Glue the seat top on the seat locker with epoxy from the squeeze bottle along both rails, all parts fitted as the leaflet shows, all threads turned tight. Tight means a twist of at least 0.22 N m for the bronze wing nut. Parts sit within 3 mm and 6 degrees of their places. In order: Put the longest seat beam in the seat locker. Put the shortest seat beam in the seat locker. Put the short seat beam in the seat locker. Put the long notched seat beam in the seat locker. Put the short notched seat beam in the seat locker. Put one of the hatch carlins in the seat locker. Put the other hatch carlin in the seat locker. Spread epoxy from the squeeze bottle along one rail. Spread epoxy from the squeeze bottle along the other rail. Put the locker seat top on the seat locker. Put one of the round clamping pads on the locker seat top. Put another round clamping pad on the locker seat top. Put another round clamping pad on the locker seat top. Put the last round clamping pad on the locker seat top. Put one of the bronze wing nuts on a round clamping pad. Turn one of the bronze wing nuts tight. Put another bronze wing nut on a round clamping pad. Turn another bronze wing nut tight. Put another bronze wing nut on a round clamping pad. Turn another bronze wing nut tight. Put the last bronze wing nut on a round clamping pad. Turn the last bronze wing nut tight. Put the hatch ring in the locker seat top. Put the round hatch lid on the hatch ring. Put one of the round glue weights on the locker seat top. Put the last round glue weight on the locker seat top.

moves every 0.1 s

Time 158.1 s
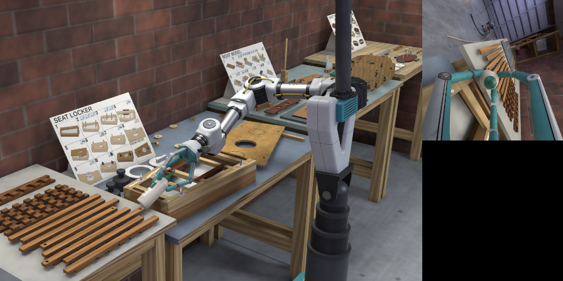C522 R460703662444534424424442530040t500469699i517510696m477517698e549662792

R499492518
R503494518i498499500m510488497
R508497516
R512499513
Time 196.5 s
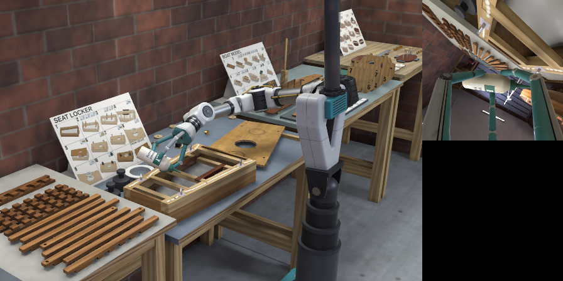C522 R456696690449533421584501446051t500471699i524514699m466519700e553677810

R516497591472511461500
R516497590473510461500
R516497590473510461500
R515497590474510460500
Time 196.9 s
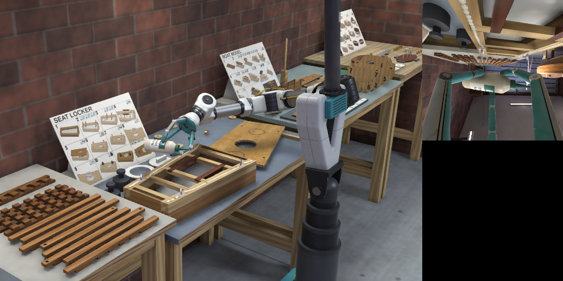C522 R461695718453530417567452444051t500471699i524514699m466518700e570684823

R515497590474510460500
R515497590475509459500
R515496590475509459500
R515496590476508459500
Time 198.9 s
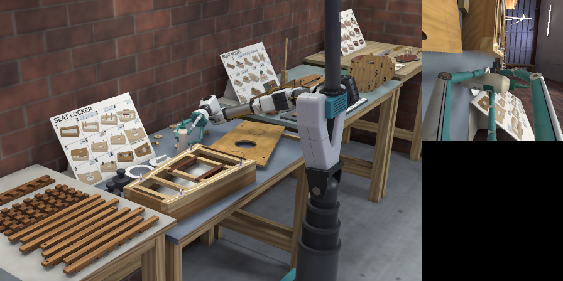C522 R475718800464521409447415501050t500470698i524512698m465517699e583684831

hold
hold
Ri492502499
R501498498
R501500498
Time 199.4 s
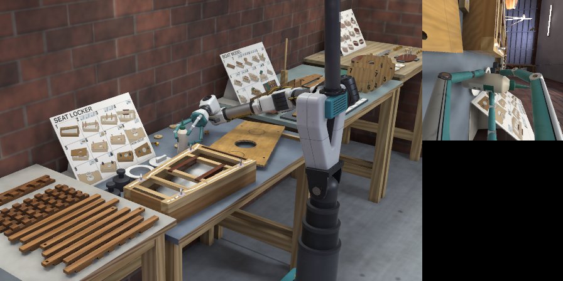C522 R475718800464522409447415500050t500471698i523513698m465517699e582684831

R502502498501500500500
R502505498502500499500
R502507498503500499500
R502506498
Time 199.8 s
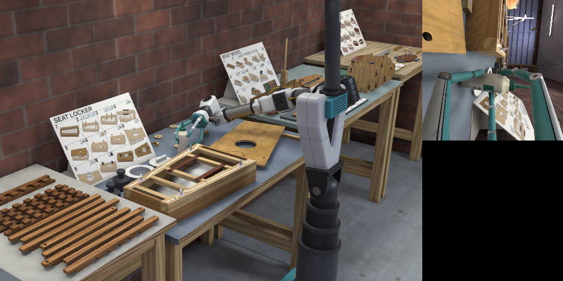C522 R475721800465524409447415499050t500471698i523513698m465517699e583684831

R501504498
hold
hold
Ri492503499m517491496
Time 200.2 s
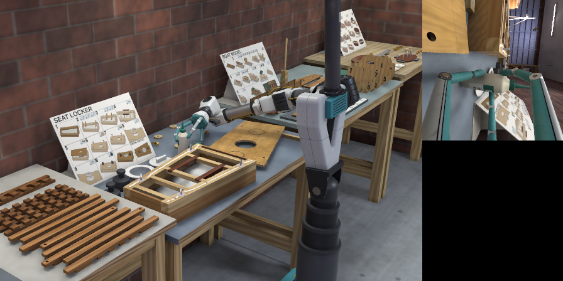C522 R475722800465524410447415498050t500471698i523513698m465517699e583684831

hold
hold
Ri494496498m518493496
hold
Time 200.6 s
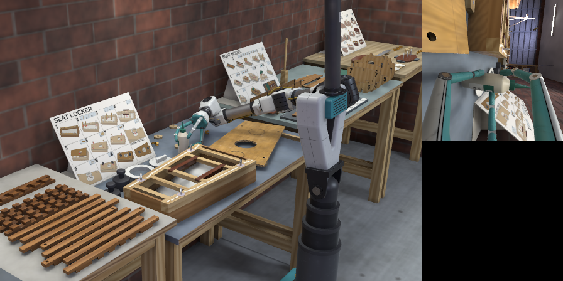C522 R475722800465524410447415498050t500471698i524512698m466517699e583684831

R500497498
Ri492501499m516492497
hold
Ri491503498m515491497
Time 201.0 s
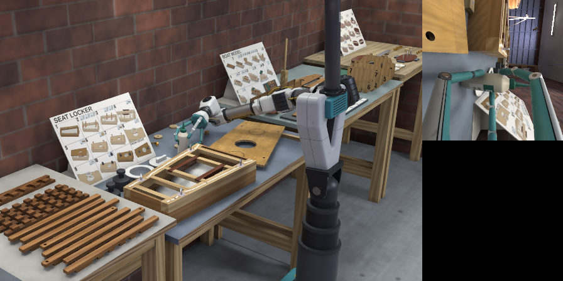C522 R475721800465524410447415498050t500471698i524511698m466518699e583684831

hold
hold
R501499498
R501502498
R501504499
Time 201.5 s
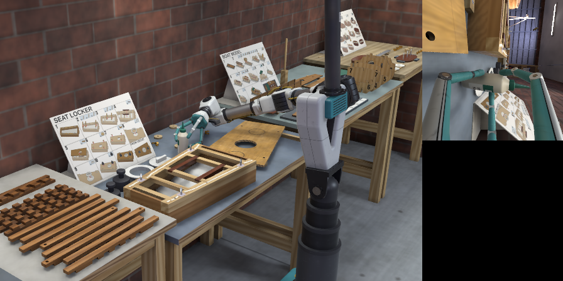C522 R475722800465524410447415498050t500471698i523512697m465517699e583684831

R501506499500499500500
R501505500
R501504499
Ri492502499m516491497
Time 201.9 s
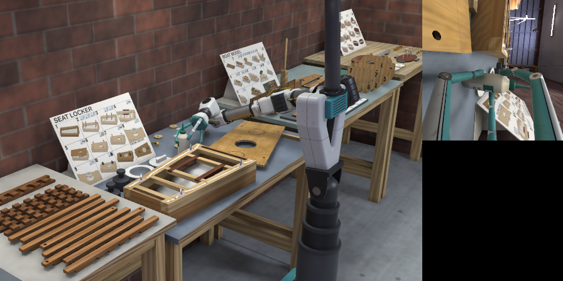C522 R475723800465524409447415498050t500471698i523512697m465517699e581685830

R501501498
R501498498
hold
hold
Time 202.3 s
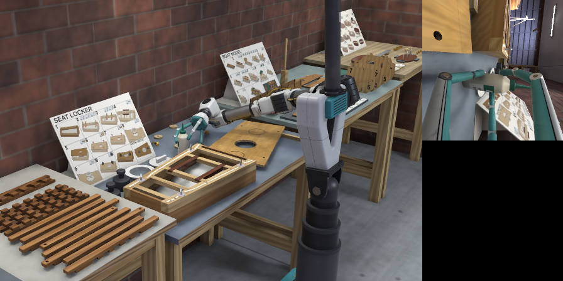C522 R475724800465524409447415498050t500472698i523513698m465518700e581685830

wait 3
Rt500502499i495501499m510493498
R500498498t500501500i499500500m502499500
Rt500499500i501501500m499501500
Rt500499500i502501500m499501500
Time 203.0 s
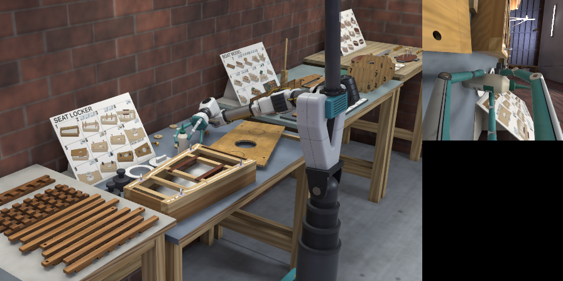C522 R475723800465524409447415498053t500471698i524513698m463519700e581685830

Rt500498500i502502500m499501500
Rt500497500i502502500m499501500
Rt500492501i507505501m497502500
Rt500492501i507505501m498502500
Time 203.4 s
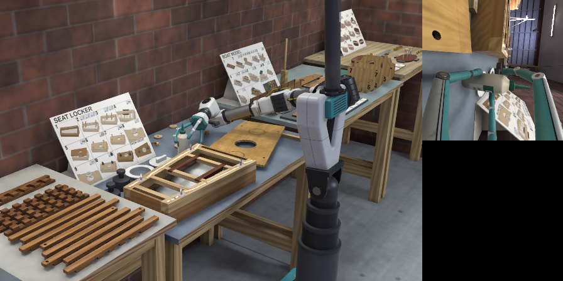C522 R475723800465524409447415498063t500464698i530517698m461520700e581685830

Rt500495501i506504501m501502500
Rt500498501m503500500
Rt500494501i506503501m499502500
Rt500491501i508504501m496503500
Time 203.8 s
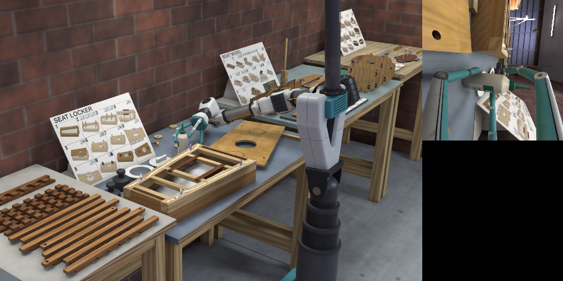C522 R475723800465524409447415498073t500457700i536521699m462522700e581685830

Rt500496500i504502500m498501500
R501498499501501500500t500494500i506503500m495503500
R502497501t500494500i506503500m495503500
R504493507
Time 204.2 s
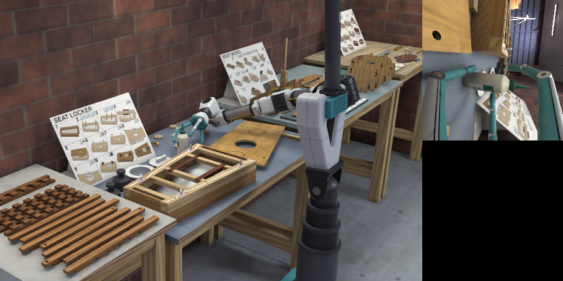C522 R475723801465525410447415498089t500449700i544525700m456526700e582685830

R507489514
R509485522i501501500
R512482526
R513480529
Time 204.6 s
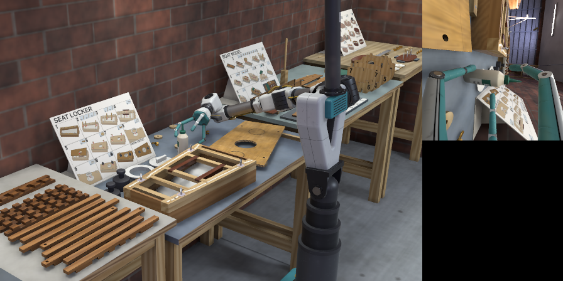C522 R477719808465525410447415498092t500448700i545526700m455526700e582683831

R518480529505499501500i499500500
R527481528516496503500t500507499i491495499m509495499
R536482525529493507500t500501500i499499500m501500500
R545484520541488509500t500505500i497498500m504498500
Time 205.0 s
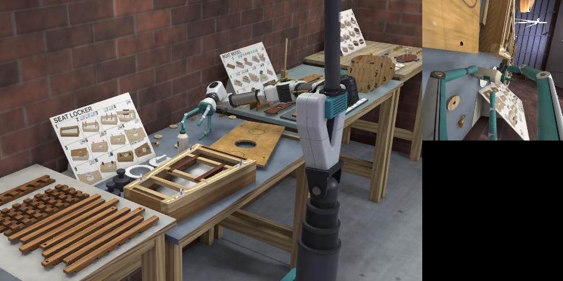C522 R485715817467539414451415481084t500451700i541524699m459524700e588676836

R549488515548483510500t500508499i490494499m509494499
R551490511552479509500t500501500i499500500m501499500
R551492509552475507500t500502500i498499500m502499500
R551493508551472504500t500505501i497498501m504498501
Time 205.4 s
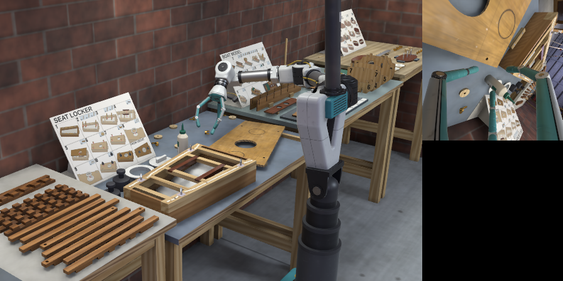C522 R501715822477576439468435431074t500456699i537522699m463521699e604658845

R551494507550469501500t500510500i492495500m509495500
R550495507549467497500t500506499i492496499m508496499
R549496507548466493500t500515496i481489495m519489495
R549498507546465489500t500503500i498499500m502499500e504460497
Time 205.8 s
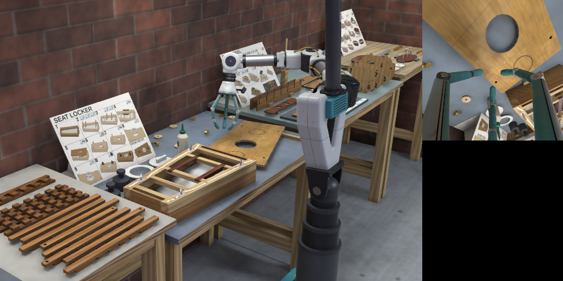C522 R518716827493598480497480402038t500472697i521512697m480512697e612644847

R548501507544464485500t500502502i499499502m501499502e495463495
R547503506542464481500t500501502i501501502m498501502e486467493
R546507506540465477500i497498501m503498501e476473491
R543512505538467474500t500505500i497498500m503498500e466480489
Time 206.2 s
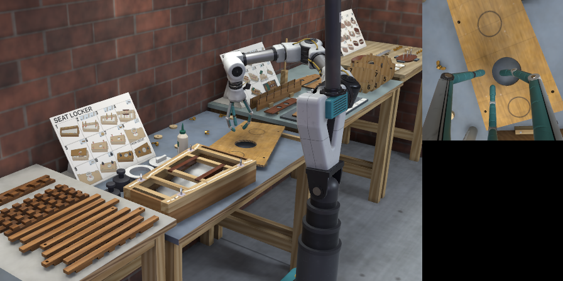C522 R534717833510596525535520408039t500473699i522513699m478513700e609633845

R538517504534471473500t500506498i494496498m506496498e461486489
R530519503528476475500t500515496i482489494m518489494
R522518502521482479500t500499500i500500501m500500501
R513511500513489487500t500496502
